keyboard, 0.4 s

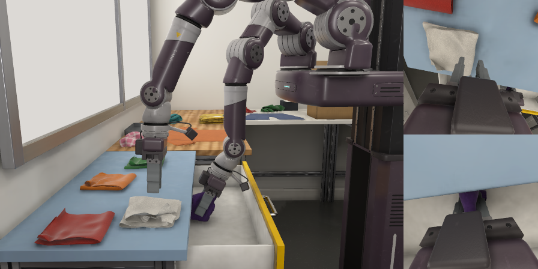R -10 428 987, -46 89 -1, -3 -1 100, 25. L -120 282 796, -5 100 -7, 0 7 100, 30. Base. Camera 1136, 0 19 98, 100 1 0

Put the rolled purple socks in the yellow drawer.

R> a1 f9 s1 x1
